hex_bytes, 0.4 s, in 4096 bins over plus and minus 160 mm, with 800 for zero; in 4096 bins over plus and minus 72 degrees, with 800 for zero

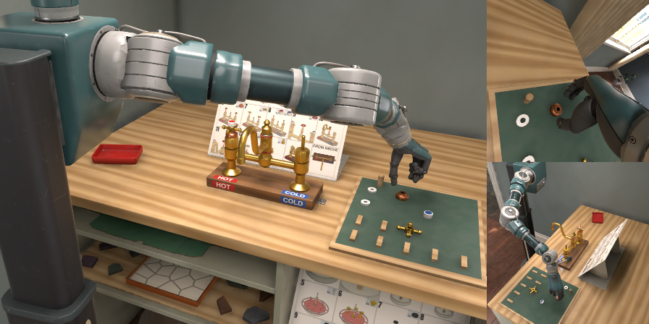R 439 583 1083, 0 100 -1, 92 1 38, 48, tips 15 15 125, 24 78 125, 7 78 125, -10 40 66, -22 39 59. Base. Camera 1512, 1 45 89, 100 -2 0

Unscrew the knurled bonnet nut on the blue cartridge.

93655A55480080080080E800800800800800800800800800800800800800800800800800800
